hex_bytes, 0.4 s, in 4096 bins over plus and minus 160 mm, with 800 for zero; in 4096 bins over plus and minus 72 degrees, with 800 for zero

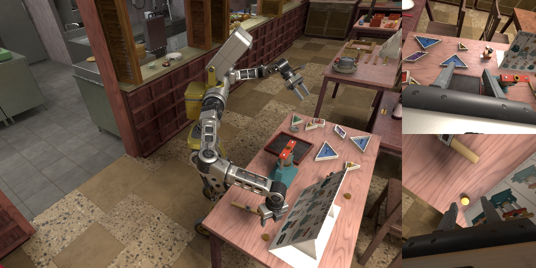R 237 917 580, -2 100 5, 94 0 33, 50. L 529 640 1160, 54 64 -55, -71 -1 -70, 60. Base. Camera 1009, -4 60 80, 100 6 0

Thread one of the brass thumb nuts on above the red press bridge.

7027239B58067BA7AA8BA80080080080080080074D800800800
